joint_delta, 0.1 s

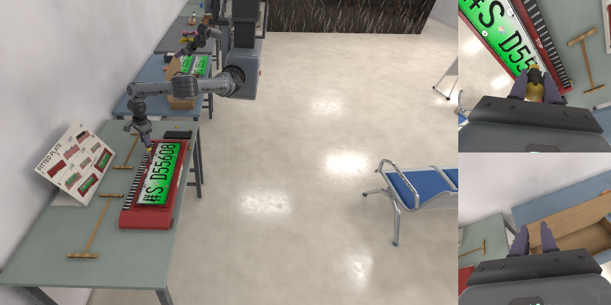R joints 64 73 -42 136 -83 -41 -34, 514 -342 406, 84 -10 -53, -11 -99 0, 26. L joints -42 119 30 101 -70 18 -1, 451 461 254, 0 0 -100, 84 -55 0, 31. Torso joints 508. Base. Camera -137 1442 1100, 11 -75 -66, -99 -16 1

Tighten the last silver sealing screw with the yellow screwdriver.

R503498501500496502502500 L508491491479487502708491 T499 B500500500
